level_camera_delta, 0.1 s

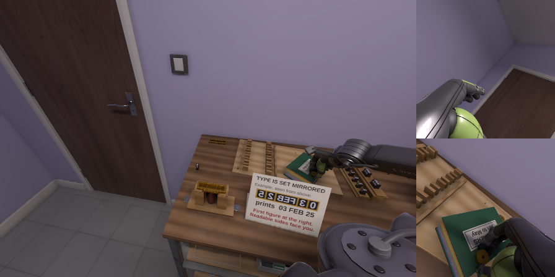R 423 502 454, 0 100 -1, 28 1 96, 17, tips 13 30 124, 24 63 125, 6 61 125, -10 40 65, -21 39 59. L -492 80 -24, 14 -13 98, 92 38 -8, 96, tips 15 12 123, 21 -106 124, 4 -106 125, -13 -107 122, -28 -104 102. Base. Head -33 36. Camera 573, 0 59 81, 100 0 0

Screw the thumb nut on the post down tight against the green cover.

R500502501500546500483t506528489i498486495m499489494r500500498l501500497 L500500500500500500500 B500500500 E501500
